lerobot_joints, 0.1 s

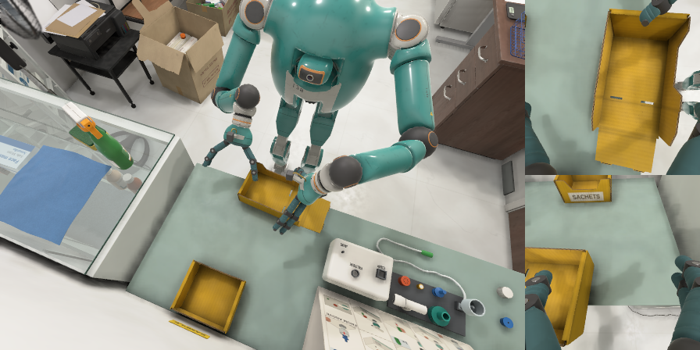R joints 40 23 -17 127 4 -100 124, 530 -166 946, 76 -1 -65, 0 -100 1, 126, tips 0 -84 140, 12 82 141, -12 82 141. L joints 76 36 -39 81 -101 84 -131, 571 30 953, 10 -48 -87, -99 0 -11, 126, tips 0 102 126, 12 -102 129, -12 -102 129. Torso joints 461. Base. Camera 847 41 1651, -42 -13 -90, -31 95 1
{"right_j1.pos": 39.6, "right_j2.pos": 22.7, "right_j3.pos": -17.4, "right_j4.pos": 127.2, "right_j5.pos": 4.4, "right_j6.pos": -99.9, "right_j7.pos": 124.1, "right_grip.pos": 100, "right_thumb_x.pos": 0.0, "right_thumb_y.pos": -84.1, "right_thumb_z.pos": 139.6, "right_index_x.pos": 11.5, "right_index_y.pos": 82.0, "right_index_z.pos": 140.9, "right_middle_x.pos": -11.5, "right_middle_y.pos": 82.1, "right_middle_z.pos": 141.1, "left_j1.pos": 76.1, "left_j2.pos": 36.3, "left_j3.pos": -38.9, "left_j4.pos": 81.2, "left_j5.pos": -100.7, "left_j6.pos": 83.9, "left_j7.pos": -131.1, "left_grip.pos": 100, "left_thumb_x.pos": 0.0, "left_thumb_y.pos": 101.8, "left_thumb_z.pos": 125.9, "left_index_x.pos": 11.5, "left_index_y.pos": -102.0, "left_index_z.pos": 128.7, "left_middle_x.pos": -11.5, "left_middle_y.pos": -101.9, "left_middle_z.pos": 128.8, "t1.pos": 460.7, "forward.pos": 0.0, "left.pos": 0.0, "turn_left.pos": 0.0}

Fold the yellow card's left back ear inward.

{"right_j1.pos": 39.9, "right_j2.pos": 26.6, "right_j3.pos": -17.0, "right_j4.pos": 125.4, "right_j5.pos": 9.7, "right_j6.pos": -94.6, "right_j7.pos": 116.7, "right_grip.pos": 100, "right_thumb_x.pos": 0.0, "right_thumb_y.pos": -102.1, "right_thumb_z.pos": 125.5, "right_index_x.pos": 11.5, "right_index_y.pos": 102.2, "right_index_z.pos": 128.3, "right_middle_x.pos": -11.5, "right_middle_y.pos": 102.3, "right_middle_z.pos": 128.4, "left_j1.pos": 74.2, "left_j2.pos": 38.3, "left_j3.pos": -36.7, "left_j4.pos": 81.7, "left_j5.pos": -104.4, "left_j6.pos": 76.5, "left_j7.pos": -130.8, "left_grip.pos": 100, "left_thumb_x.pos": 0.0, "left_thumb_y.pos": 102.0, "left_thumb_z.pos": 125.7, "left_index_x.pos": 11.5, "left_index_y.pos": -102.6, "left_index_z.pos": 128.2, "left_middle_x.pos": -11.5, "left_middle_y.pos": -102.1, "left_middle_z.pos": 128.5, "t1.pos": 460.8, "forward.pos": 0.1, "left.pos": 0.0, "turn_left.pos": 0.0}
